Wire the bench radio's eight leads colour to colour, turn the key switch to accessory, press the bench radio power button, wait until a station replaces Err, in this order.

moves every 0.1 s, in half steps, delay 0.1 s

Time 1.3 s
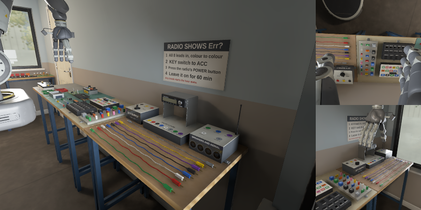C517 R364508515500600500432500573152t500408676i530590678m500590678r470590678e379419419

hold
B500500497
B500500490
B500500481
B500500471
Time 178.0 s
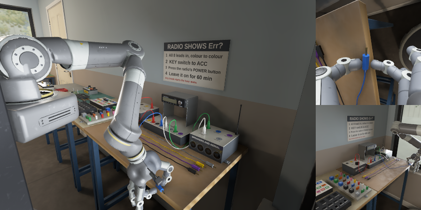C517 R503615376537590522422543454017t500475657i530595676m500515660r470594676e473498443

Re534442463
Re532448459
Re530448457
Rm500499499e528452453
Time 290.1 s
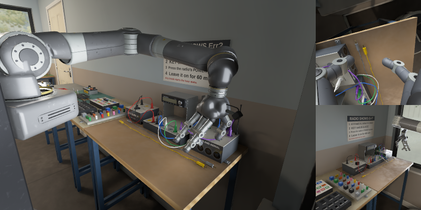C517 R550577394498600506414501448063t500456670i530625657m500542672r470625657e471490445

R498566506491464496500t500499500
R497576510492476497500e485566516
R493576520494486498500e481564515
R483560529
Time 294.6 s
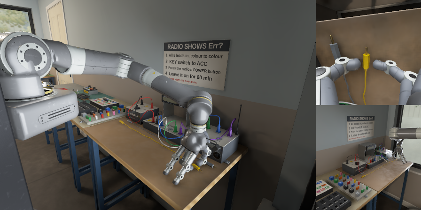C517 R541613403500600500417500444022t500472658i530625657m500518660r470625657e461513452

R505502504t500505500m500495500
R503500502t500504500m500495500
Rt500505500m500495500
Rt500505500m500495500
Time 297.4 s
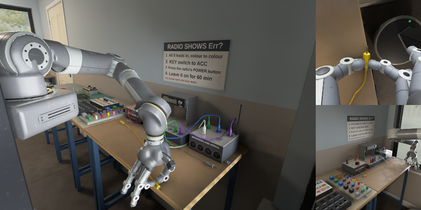C517 R499612378500600500414500449005t500481658i530596676m500509660r470604672e449514458

R497506498504500495500t500498500m500502500
R496508499509500484500t500497500m500504501
R496510499515502477500t500496500m500505500
R498512499519502469500t500496500i500514493m500509500r500510493
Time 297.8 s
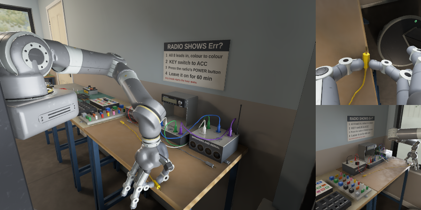C517 R499613378508600505415510449010t500478657i530596676m500512660r470604672e449513458

R500510500521500466500t500496501i500520488m500507500r500511492
R500508500520500467500i500519488m500504500r500511492
R502506501516500472500i500515489r500512491
R502504501511500483500i500510493r500510492
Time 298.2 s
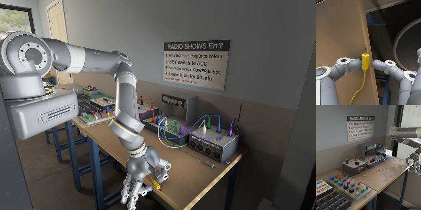C517 R499615379534592520421539453021t500474657i530616663m500519660r470617663e458511454

Ri500507495
Rt500500501i500504497
Rr500502498
Rt500501501i500501499
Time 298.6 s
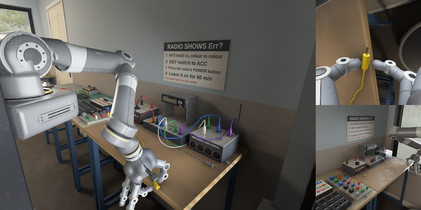C517 R500615379536591522422542454021t500474658i530624657m500519660r470624658e460511453

Rt500501501
Rt500501501
Ri500502498
Rt500501500
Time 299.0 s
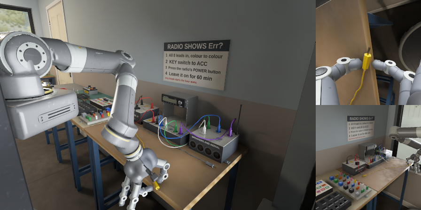C517 R500615379536591522422542454021t500475658i530623659m500519660r470625657e460511453

hold
Rt500506500i500502498m500495500
hold
Rm500495500
R498504499t500506499i500502498m500499500
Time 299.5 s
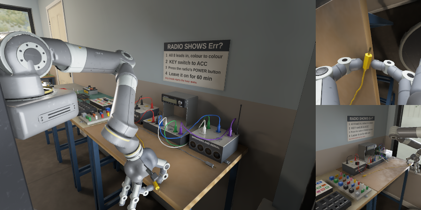C517 R500615379537590522422543454016t500476659i530622659m500516661r470625657e460511453

Rm500500499
Rt500506499
Rt500506499
hold
R497506498499500502500t500506499
hold
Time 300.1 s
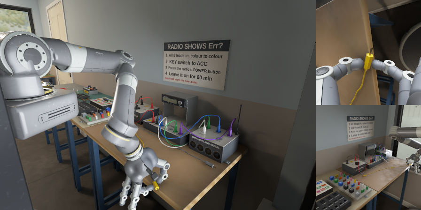C517 R500614379537590522422543454015t500478659i530622660m500517660r470625657e460511453

Rt500501499
Rt500503498i500502498m500495498r500498502
Rt500506497i500498502m500492496r500493506
Rt500508496i500494505m500490495r500493506
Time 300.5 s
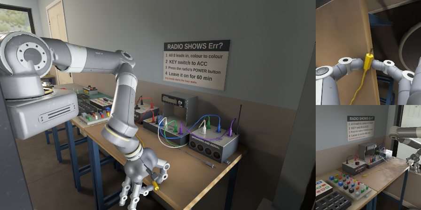C517 R500615379537590522422543454014t500478658i530621660m500515660r470624658e460511453

Rt500505498i500493505m500495497r500492506
Rt500505499m500495498r500492506e516480492
Ri500496503m500494497r500492506e536454480
Rt500505499i500493505m500493497r500492505e543446477
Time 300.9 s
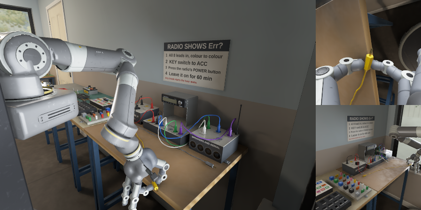C517 R500615379537591522422543454010t500480657i530614666m500514659r470614665e461509452

Rt500506498i500492505m500492496r500492505e539446472
Ri500495503m500491496r500493504e541444466
Rt500507498i500496503r500492505e540444465
Ri500494503r500492504e536448462
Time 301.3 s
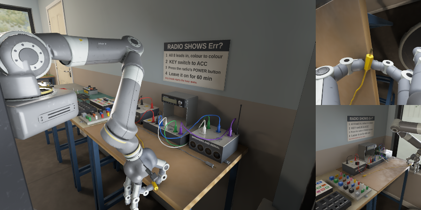C517 R500615379537590522422543454009t500481657i530607671m500513659r470604672e473494444

Ri500496502m500491496e536448460
Ri500499500r500496502e535452454
Ri500497501r500496502e534454453
R500504500e530456455
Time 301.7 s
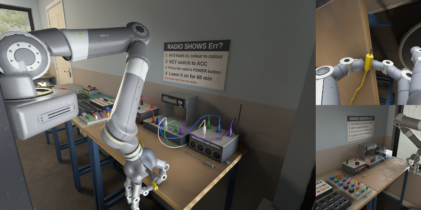C517 R500614379537590522422543454009t500481657i530602673m500513659r470597675e480482434

R500496500i500495502e515466471
R496486499498496503500i500495502m500490495
R490478503496480509500
R483480502491462516500
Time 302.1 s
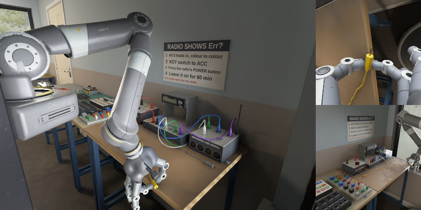C517 R499612379534591522423541450008t500482657i530597675m500513659r470595676e481477430

R479484504487446523500
R477486507485436526500
R474488511484434528500
R473490509484434528500
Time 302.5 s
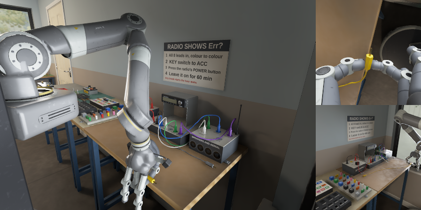C517 R492609380504598520451520415008t500482657i530595676m500513659r470595676e472478440

R471494511484434528500
R467502510484434528500e443546555
R460512512484432528500e437558555
R455520513484432528500e433560552
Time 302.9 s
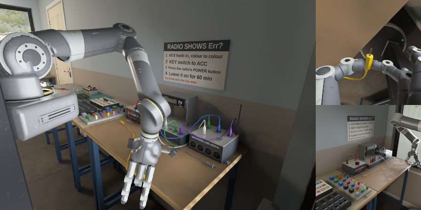C517 R486608382480598506491504400008t500482657i530595676m500513659r470595676e463484449

R456524512484436528500e429560547
R460526512485440526500e426562541
R476526512489450521500e436558531
R493524510491462516500e455544519
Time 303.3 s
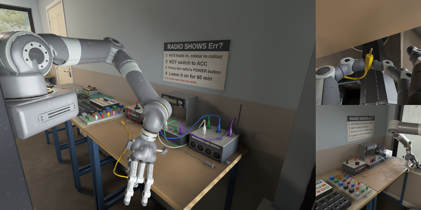C517 R476614384463590478543495410008t500482657i530595676m500513659r470595676e444500461

R499514504496480509500
R502504501499494504500
hold
R500500500
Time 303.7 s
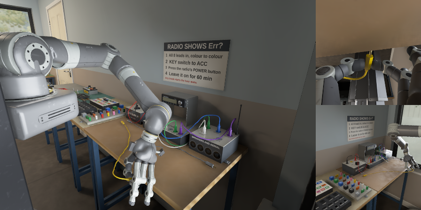C517 R476616384461588472551496414008t500482657i530595676m500513659r470595676e442503462

R500500503
R503502510498500503500
R508500516495500506500
R510490513495498496500
R514478505497494485500
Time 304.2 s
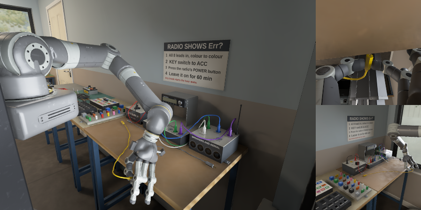C517 R477616387460586470552495415008t500482657i530595676m500513659r470595676e440503462

R515476507497494480500
R517478508497494480500
R517482511497494480500
R515484514496494482500
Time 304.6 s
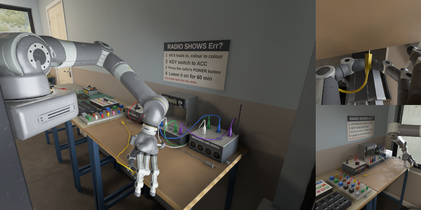C517 R481611388474591467554485417008t500482657i530595676m500513659r470595676e430500465

R515488517496496482500
R515492517496496482500
R510494510497496488500
R502492504499500494500
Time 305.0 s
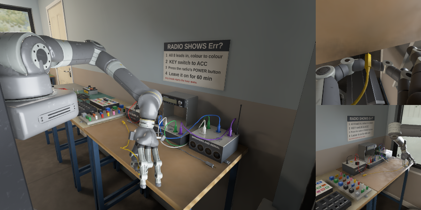C517 R484608391487592463554476420008t500482657i530595676m500513659r470595676e420500467

R499480504501504498500
R498466509502512501500e500472500
R498450532504530501500e511450496
R500436556506546502500e520426490
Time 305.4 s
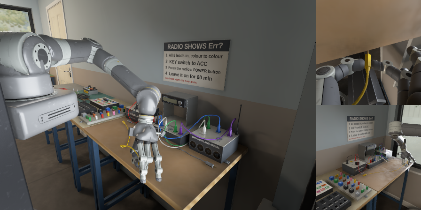C517 R484603393486593465548475416008t500482657i530595676m500513659r470595676e420493467

R504428571506558502500e529416482
R506426578507566500500e528408476
R505426579509568502500e527406471
R504428581509568502500e523410467
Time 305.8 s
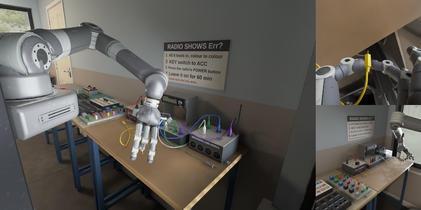C517 R485587410474594480505480402008t500482657i530595676m500513659r470595676e425473462

R505438589509568502500e516420467
R502450600509568502500e507428468
R500464608509568502500e500440470
R500476618510568503500e494452475
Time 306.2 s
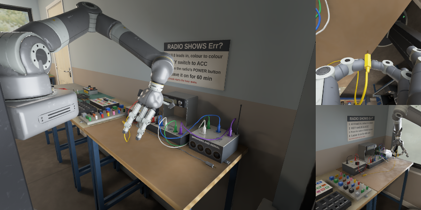C517 R485575428469595498461485409008t500482657i530595676m500513659r470595676e426460457

R499484623512568501500e487462480
R499484623510568500500e477466485
R499484623510568500500e470470487
R496484623510568500500e463476489
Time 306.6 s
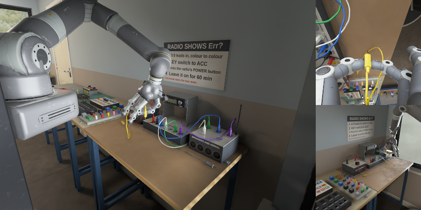C517 R485571455473594520420490440008t500482657i530595676m500513659r470595676e422451453

R498484624510568500500e452482494
R498484624510566500500e448492498
R501488624508558499500
R505496622507548498500
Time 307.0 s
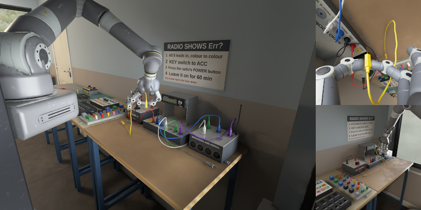C517 R485567485490592537401492492008t500482657i530595676m500513659r470595676e410448452

R513516611506530499500
R518538592503514500500
R516564555e518558532
R507580520e517560531
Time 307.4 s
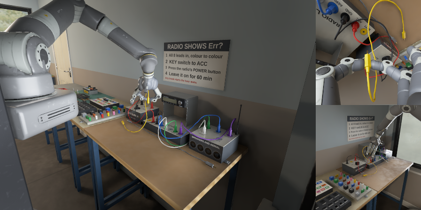C517 R488572508497592540401492512008t500482657i530595676m500513659r470595676e410457457

R502576494e516548522
R502562481e512534514
R501548478
R501534483t500507497i500499501
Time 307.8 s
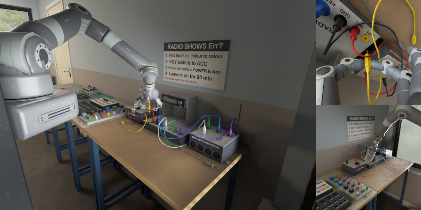C517 R489586507498591541401492512008t500482657i530595676m500513659r470595676e413464460

R500518490
hold
hold
hold
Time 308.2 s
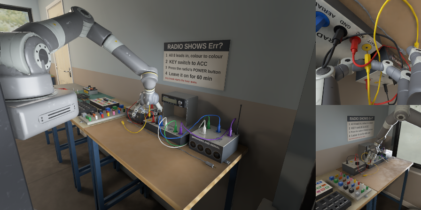C517 R489590505498591541401492512007t500482657i530595677m500513659r470595676e414467461

hold
hold
hold
hold
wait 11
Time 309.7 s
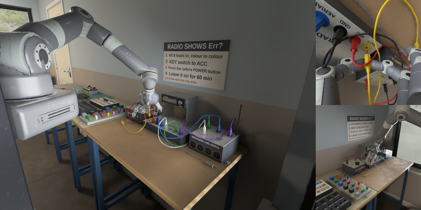C517 R489590505498591541401492511007t500482657i530595677m500513659r470595676e414467461

hold
hold
hold
hold
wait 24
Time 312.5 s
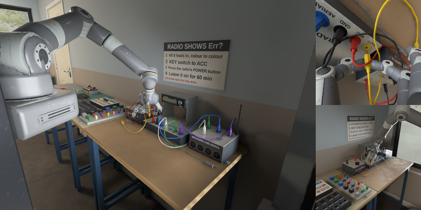C517 R489590505498591541401492511008t500482658i530595677m500513659r470595676e414467461

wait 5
R500506503498500503500
R502514504496500505500
R502514504
R502510501499500502500
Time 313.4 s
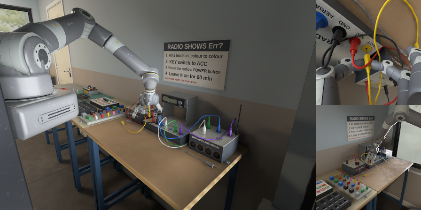C517 R489592505496592539401491511008t500482658i530595677m500513659r470595676e415468461

R500508500
R500510500
R500510500
R500510500
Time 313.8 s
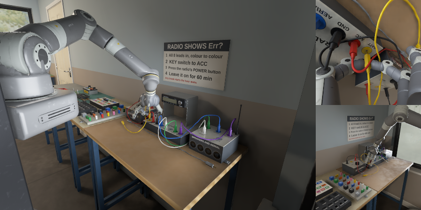C517 R489594505495592539401490511008t500482658i530595677m500513659r470595676e416470462

hold
hold
hold
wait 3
R500508500t500509496i500502499m500487494r500502499
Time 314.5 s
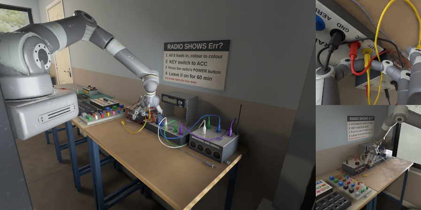C517 R489595505495592539401490511007t500482658i530595677m500513659r470595676e416470462

R500514500t500515491i500504498m500478487r500504498
R500518500t500519488i500503498m500472481r500503499
R498520499t500520488i500501499m500472481r500500499
R498520499i500498501r500498501
